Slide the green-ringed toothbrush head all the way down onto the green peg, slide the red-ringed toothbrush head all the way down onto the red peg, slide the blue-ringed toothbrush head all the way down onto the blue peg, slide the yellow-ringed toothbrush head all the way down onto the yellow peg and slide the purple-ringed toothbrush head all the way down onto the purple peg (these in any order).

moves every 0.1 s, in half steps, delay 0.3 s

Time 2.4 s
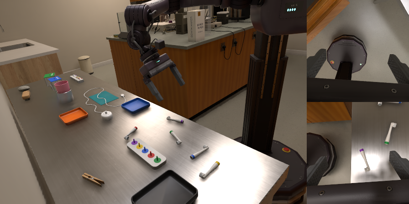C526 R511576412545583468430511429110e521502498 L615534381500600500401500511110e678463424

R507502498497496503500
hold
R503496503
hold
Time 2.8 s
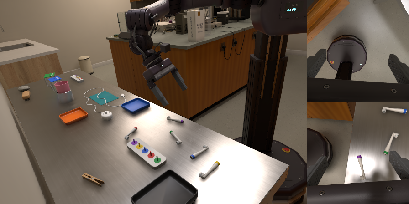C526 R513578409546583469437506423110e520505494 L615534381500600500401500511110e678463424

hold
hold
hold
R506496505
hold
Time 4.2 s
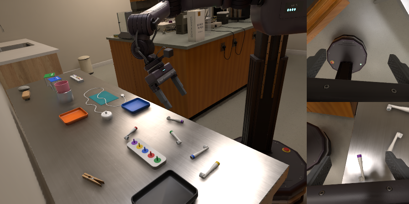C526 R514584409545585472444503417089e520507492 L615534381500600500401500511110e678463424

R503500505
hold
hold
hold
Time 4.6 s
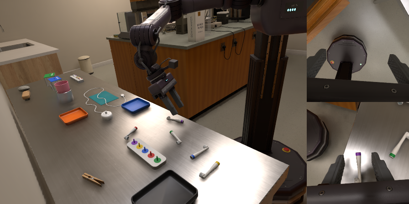C526 R514592409544586476452500412040e521510488 L615534381500600500401500511110e678463424

hold
R503506503
R503518503500502500500
R502532501
R502540501499502502500
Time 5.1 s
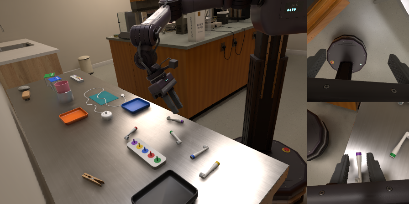C526 R514592409544586476452500412030e521509489 L615534381500600500401500511110e678463424

R503536503
R503528503
R503518503
R503510503
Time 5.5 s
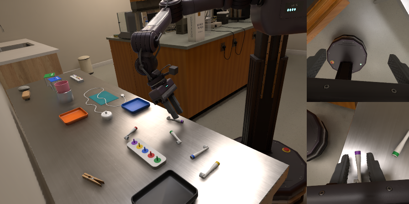C526 R514598409544586475451500413030e521511487 L615534381500600500401500511110e678463424

hold
R503500503
R503498503500500500470
hold
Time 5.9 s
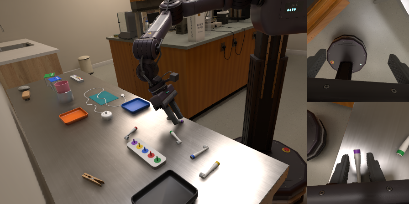C526 R514603409543587475451500413030e521513486 L615534381500600500401500511110e678463424

hold
hold
hold
hold
hold
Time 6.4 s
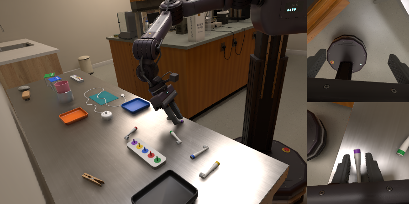C526 R514603409544586475451500413019e521513486 L615534381500600500401500511110e678463424

hold
R503490503
R502480501499500502500
R497466497495496509500
R488458492489492517500
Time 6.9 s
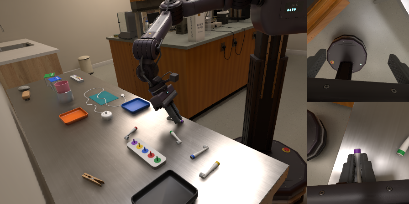C526 R514603409544587475451500413010e521513486 L615534381500600500401500511110e678463424

R476460485478484532500
R467468477472476545500
R461476472473474550500
R459480471476474553500
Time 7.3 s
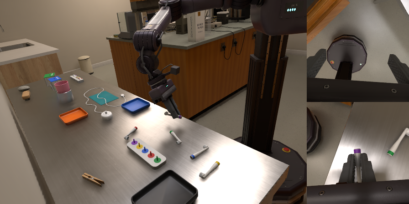C526 R512596408537589472455490411010e521510490 L615534381500600500401500511110e678463424

R461482472479474556500
R461484472482474558500
R461486472486474556500
R461486472490476558500
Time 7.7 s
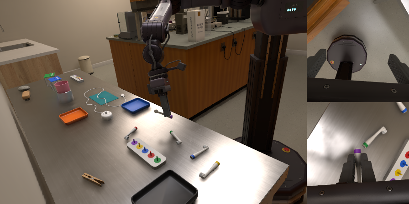C526 R503591401508591459484460410010e520503497 L615534381500600500401500511110e678463424

R458488472493478560500
R459490471497478563500
R459492471501480561500
R458492472505482562500
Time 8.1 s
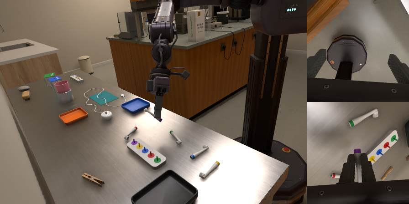C526 R493589395479584450521453414010e521501499 L615534381500600500401500511110e678463424

R457494471508484562500
R457500471509486560500
R459506471510490553500
R464512475509494542500
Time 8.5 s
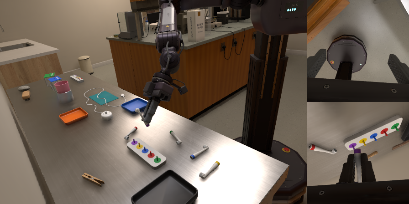C526 R484587388451568446552473419010e520505496 L615534381500600500401500511110e678463424

R479514485506496524500
R492512494
hold
R502500501
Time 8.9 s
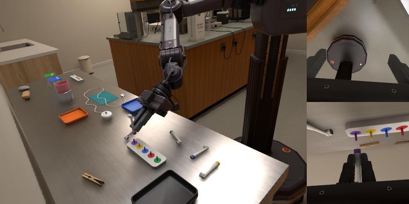C526 R475590381433551446563499422010e521514489 L615534381500600500401500511110e678463424

hold
hold
hold
hold
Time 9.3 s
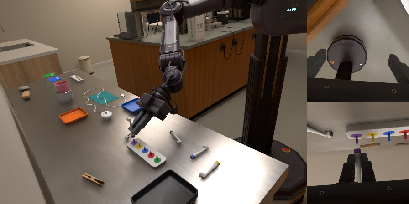C526 R474591381433551446563500422010e521516488 L615534381500600500401500511110e678463424

hold
R502496501
hold
R502496501
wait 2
R503500503
R503504503
R503506503
R503506503
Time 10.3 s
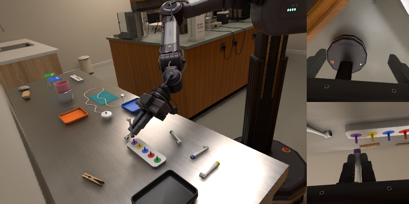C526 R474591380433551446563500422010e522516488 L615534381500600500401500511110e678463424

R503506503
R503508503
R503510503e502504488
R503510503
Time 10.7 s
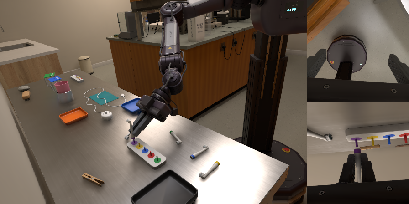C526 R474593381433551446563500422010e522516487 L615534381500600500401500511110e678463424

R500508500
R502510501
R503506503
R503504503
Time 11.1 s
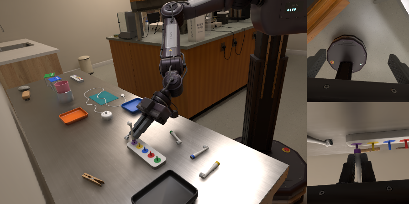C526 R474595381433551446563500422010e522517486 L615534381500600500401500511110e678463424

hold
R503500503
hold
hold
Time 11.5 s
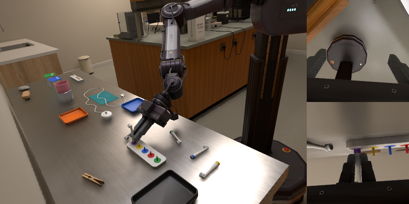C526 R474597381433551446563500422010e522518485 L615534381500600500401500511110e678463424

R503500503500500500514
R503500503500500500506
hold
hold
hold
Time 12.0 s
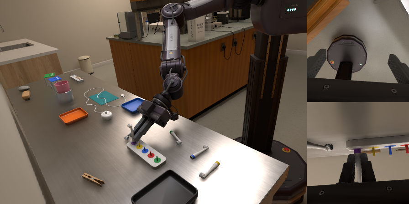C526 R474597381433550446563500422010e522518485 L615534381500600500401500511110e678463424

hold
R505492504
R511488509
R521482518
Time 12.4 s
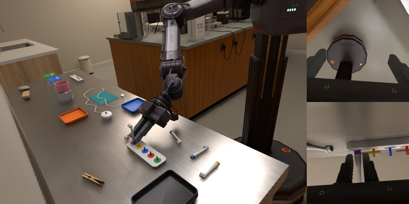C526 R474598381433550446563500422016e522518485 L615534381500600500401500511110e678463424

R530474526
R548470517501502498514
R568472497505504494500
R583476473506506490500
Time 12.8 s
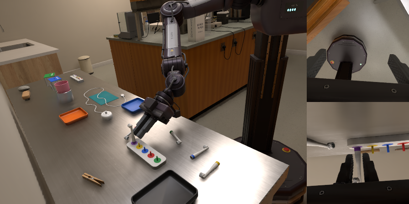C526 R477595383433550446563500422016e522516487 L615534381500600500401500511110e678463424

R594482451509506487500
R599488440510508485500
R598492434511510483500
R594500433512510486500
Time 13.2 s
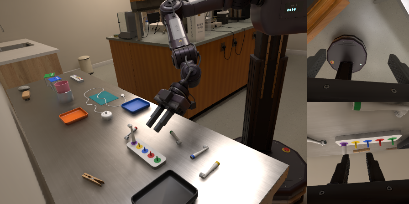C526 R492590381434556450560499420030e521514488 L615534381500600500401500511110e678463424

R587510438512508486500
R567518455509506489500
R537520479505504494500
R512516495
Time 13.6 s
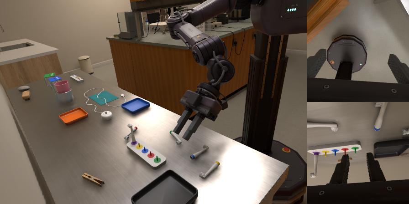C526 R513590366438567459555500417030e527526471 L615534381500600500401500511110e678463424

R503506503
hold
hold
hold
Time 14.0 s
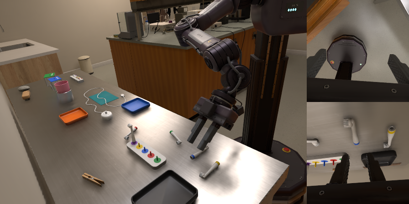C526 R519594361440571463553500415030e533532461 L615534381500600500401500511110e678463424

R503510503
R503524503
R503532503
R503532503
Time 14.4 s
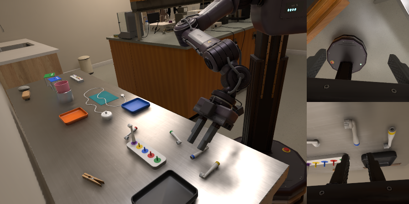C526 R520594361440571463553500415030e533532461 L615534381500600500401500511110e678463424

R502526504
R502514504
R503504503
R503500503
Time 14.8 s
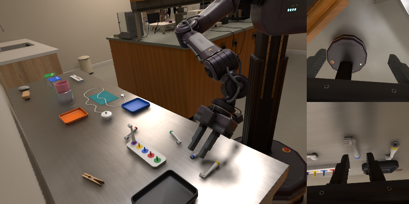C526 R520602361440571463553500415030e534533461 L615534381500600500401500511110e678463424

hold
R503500503500500500470
hold
hold
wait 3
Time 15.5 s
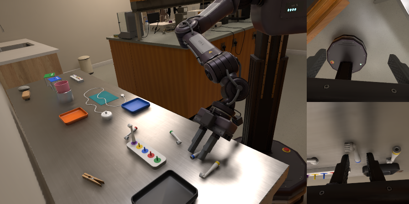C526 R520603361440571463553500415030e534533461 L615534381500600500401500511110e678463424

hold
hold
hold
hold
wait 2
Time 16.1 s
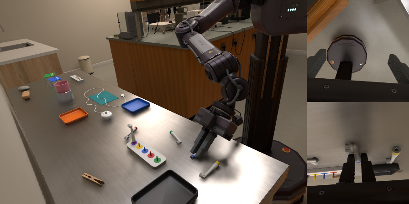C526 R520603361440571462553500415010e534533461 L615534381500600500401500511110e678463424

R502492501
R500480503498502499500
R495464503490510494500
R489456507479522487500
R480462512463540476500
R469470515449556464500
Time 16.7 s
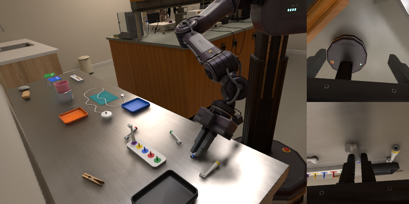C526 R520601361440571463553500415010e534533461 L615534381500600500401500511110e678463424

R464478514443564459500e488504532
R464480514441564458500e490502531
R464484514441564458500
R464486514443566456500
